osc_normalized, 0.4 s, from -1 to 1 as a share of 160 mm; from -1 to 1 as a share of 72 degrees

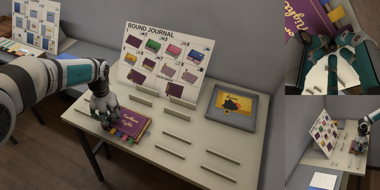R 531 375 53, 0 0 -100, -46 89 0, 28, tips 0 -22 146, 21 -7 147, 13 18 147, -13 18 147, -21 -7 146. Base. Camera 346 -121 703, 41 56 -72, 78 -62 -3

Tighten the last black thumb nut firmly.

[-0.003, -0.001, -0.004, -0.001, 0.003, 0.622, 0.76, 0.000, 0.032, 0.000, -0.026, 0.012, 0.000, -0.015, -0.025, 0.000, 0.016, -0.028, 0.002, 0.024, 0.007, 0.000, 0.000, 0.000, 0.000]
